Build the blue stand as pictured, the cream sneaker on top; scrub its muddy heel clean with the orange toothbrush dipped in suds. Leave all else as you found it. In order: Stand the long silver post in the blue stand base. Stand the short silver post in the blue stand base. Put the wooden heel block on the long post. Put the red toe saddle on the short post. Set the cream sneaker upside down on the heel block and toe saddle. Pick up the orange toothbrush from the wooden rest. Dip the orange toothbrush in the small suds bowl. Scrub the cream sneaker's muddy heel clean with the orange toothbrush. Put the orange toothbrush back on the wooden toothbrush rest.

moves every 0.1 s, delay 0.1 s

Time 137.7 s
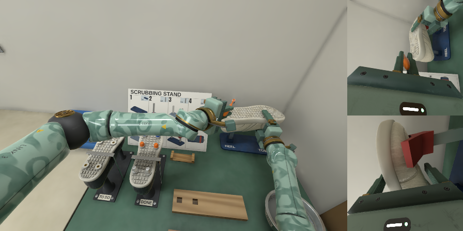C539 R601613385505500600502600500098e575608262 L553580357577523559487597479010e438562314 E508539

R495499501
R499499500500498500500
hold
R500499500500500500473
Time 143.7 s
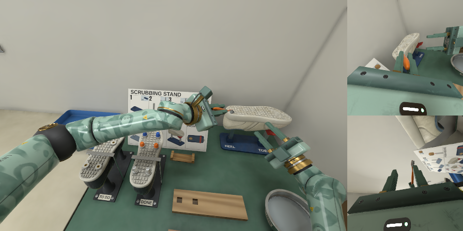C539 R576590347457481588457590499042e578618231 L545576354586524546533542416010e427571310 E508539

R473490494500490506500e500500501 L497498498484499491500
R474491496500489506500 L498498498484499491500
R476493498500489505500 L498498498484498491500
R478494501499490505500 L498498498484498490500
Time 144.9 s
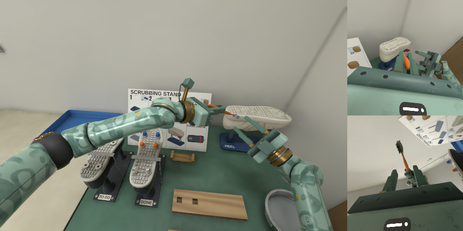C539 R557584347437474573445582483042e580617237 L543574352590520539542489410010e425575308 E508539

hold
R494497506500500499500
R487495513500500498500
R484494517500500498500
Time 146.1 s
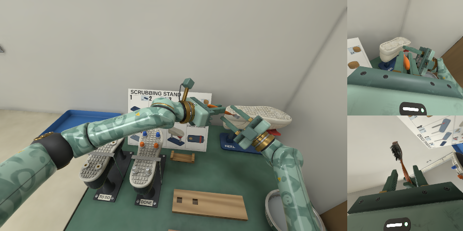C539 R547581357436475573448584483042e576615248 L543574352590520539542489410010e425575308 E508539

R499500500500500500460
R500499499500500500470
hold
hold
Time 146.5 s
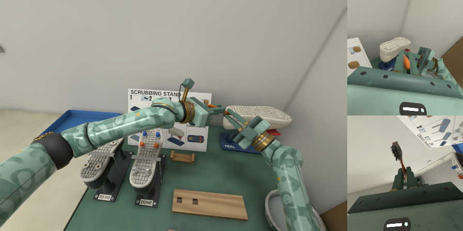C539 R547581357436475573448584483009e577615248 L543574352590520539541489410010e425575308 E508539

hold
L500500500500500500530
hold
hold
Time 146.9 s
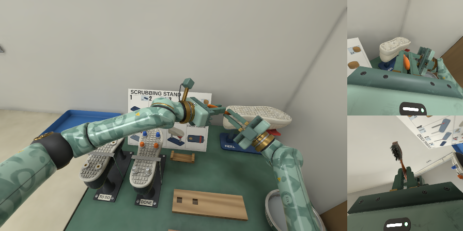C539 R547581357436475573448584483009e577615248 L543574353590520539541489410038e425575308 E508539

hold
hold
hold
R509502504 L489497495
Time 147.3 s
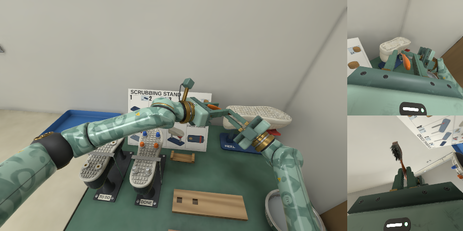C539 R547581357436475573448584483009e576615248 L543574353590520539541489410040e425575308 E508539

R526505511e507494511 L470493487
R529507512496500498500 L467492486
R515507508489500495500 L482496491
R502511506484500493500 L496499497
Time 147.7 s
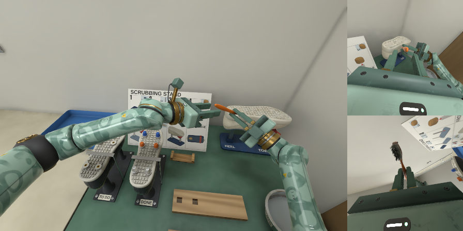C539 R556583361436480574450584479009e583612251 L533572348590520539542489410040e415574305 E508539

R497517506482500492500
R494524507482500491500
R491531507481499491500
R489535506481499492500e507492511
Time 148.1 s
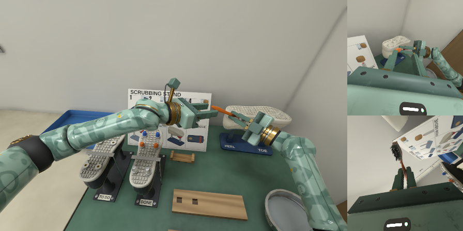C539 R554592364435507575460581458009e592607254 L533572348590520539541489410040e415574305 E508539

R489538505482500492500
R487541504482500492500 L500499499
R485542503482500491500
R483542501482500491500
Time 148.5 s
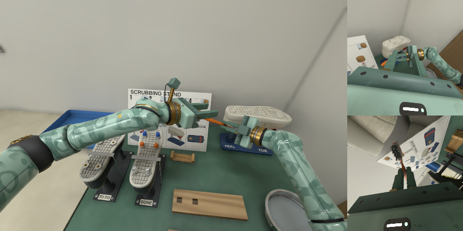C539 R548609366437534569469571437009e592604259 L533572348590520539541489410040e415574305 E508539

R482540499482500491500
R480538497482500491500
R478536495482500491500
R477533493482500492500
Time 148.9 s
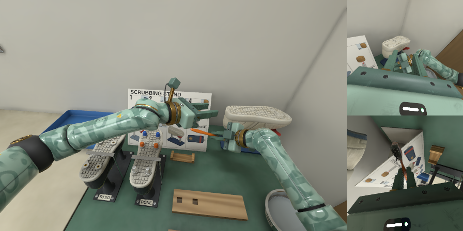C539 R540626366443559557478556420009e587602266 L533572348590520539541489410040e415574305 E508539

R475529492482500492500
R473525492482500491500
R472521492482500491500
R470517493482500491500
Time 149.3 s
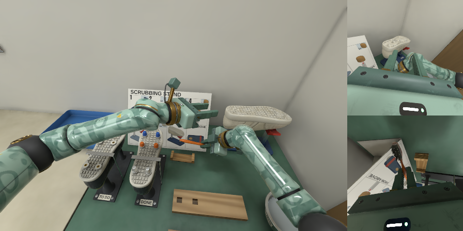C539 R529638363452578539483535408009e578598274 L533572348590520539541489410040e415574305 E508539

R467513495482500491500
R473507497486501493500
R487502499
R498500499499500499500
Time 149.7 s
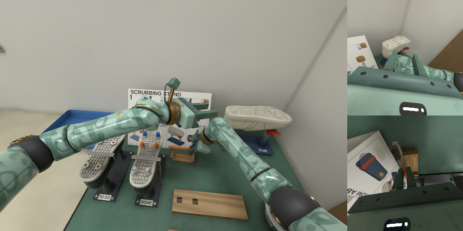C539 R518643361461590520485516402009e566591283 L533572348590520539541489410040e415574305 E508539

R501499499
hold
hold
hold
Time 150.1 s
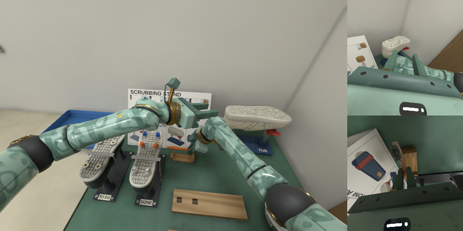C539 R518643361462590520486516402009e566591283 L533572348590520539541489410040e415574305 E508539

hold
R496505498
R491510496
R491514496500500501500
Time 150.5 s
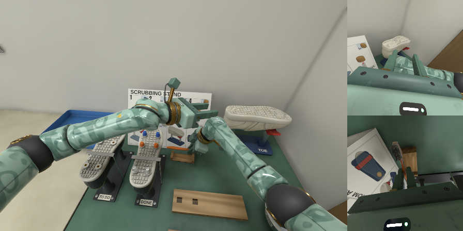C539 R517645361462590520486516402009e565592283 L533572348590520539541489410040e415574305 E508539

R494515497
R497516498
R498515499
R499510499
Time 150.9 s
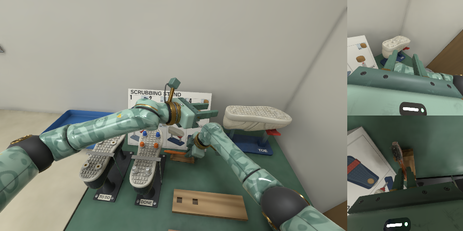C539 R514651360461590520486515402009e562593282 L533572348590520539541489410040e415574305 E508539

R500505498500500500525
hold
R500502500
hold
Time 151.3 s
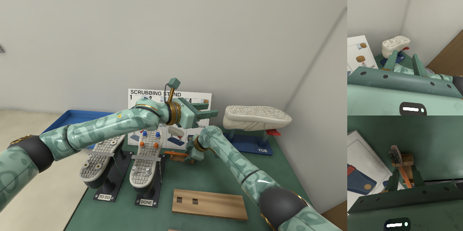C539 R514653360460590520485516402034e562593282 L533572348590520539541489410040e415574305 E508539

hold
hold
hold
hold
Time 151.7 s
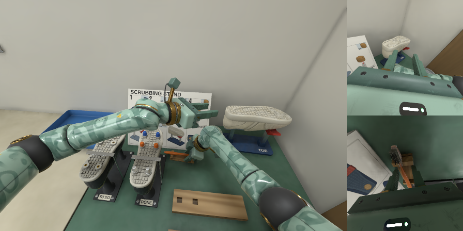C539 R514653360461590520485516402034e562593282 L533572348590520539541489410040e415574305 E508539

hold
R500494500e495496498 L500495499e500496499
R500487500e491488497 L500487499e501490497
R499479499e489480496 L500478499e502483496
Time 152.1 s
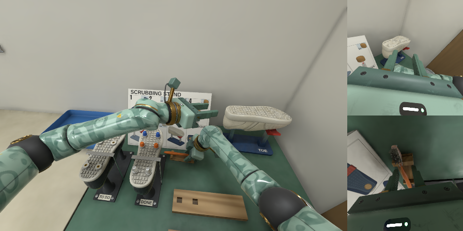C539 R514653360460590520485516402034e560592282 L533572348590520539541489410040e415573304 E508539

R500474498e490478496 L500474498e502478496
R499473499e491477496 L500473499e501477497
R500477499e492477497 L500477500e501478497
R499479499e493476498 L500479500e501479497
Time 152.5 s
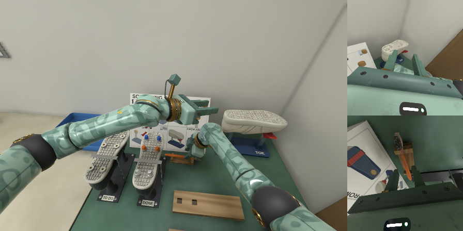C539 R515651363461590520485516402034e557591283 L533570351590520539541489410040e416573306 E508539

R500479499e493475498 L500479500e500479496
R500479499e492474499 L500479499e500478497
R499480499500499500500e491474499 L500480500e500479497
R500482499e491474500 L499483500e501481496
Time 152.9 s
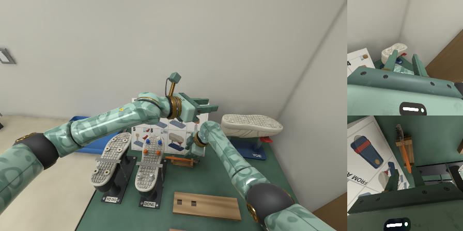C539 R515651365461590520485516402034e554590284 L534570353590520539541489410040e417573307 E508539

R499488499e491475501 L500488500e501486495
Re494486501 L500495500
hold
hold
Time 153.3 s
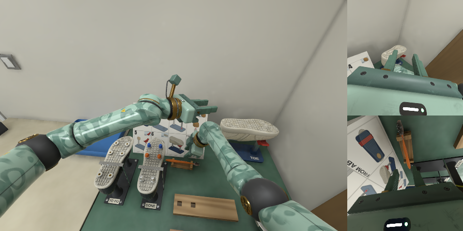C539 R515654366461590520486516402034e551589286 L534573354590520539541489410040e417575307 E508539

hold
hold
hold
hold
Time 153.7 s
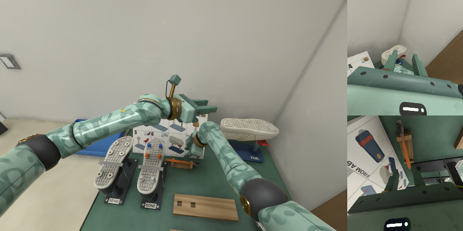C539 R515654366461590520486516402034e551589286 L534572354590520539541489410040e417575307 E508539

hold
hold
hold
hold
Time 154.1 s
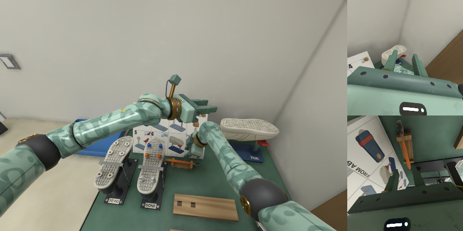C539 R515654366461590520486516402034e551589286 L534572354590520539541489410040e417575307 E508539

hold
hold
hold
hold
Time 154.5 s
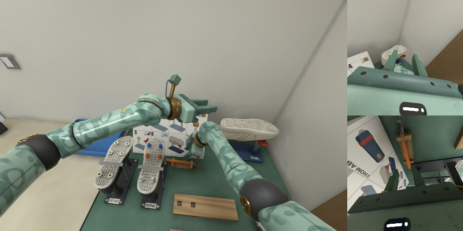C539 R515654366461590520486516402034e551589286 L534572354590520539541489410040e417575307 E508539

hold
hold
hold
hold
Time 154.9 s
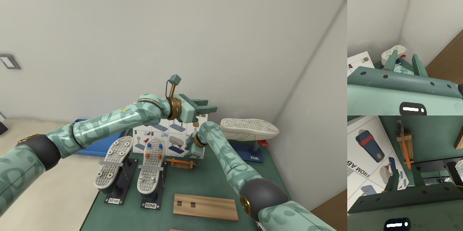C539 R515653366461590520486516402034e551589286 L534572354590520539541489410040e417575307 E508539

done
